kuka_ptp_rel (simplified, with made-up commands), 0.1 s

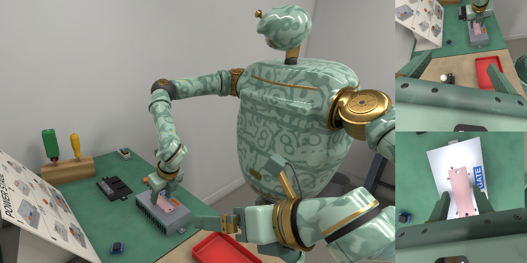R joints 94 16 -113 93 -131 99 128, 469 -114 67, 6 -30 -95, -98 -21 0, 46. L joints 51 66 -38 105 -82 75 -97, 483 235 265, 20 -82 -54, -94 -1 -33, 110. Torso joints 331. Base. Camera 708 483 572, -49 -78 -38, -85 52 4

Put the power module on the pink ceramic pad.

R: PTP_REL {A1 1.37, A2 2.70, A3 -0.17, A4 2.24, A5 0.18, A6 0.16, A7 -0.87}
L: PTP_REL {A1 0.05, A2 -0.05, A3 -0.03, A4 -0.01, A5 -0.05, A6 0.01, A7 0.05}
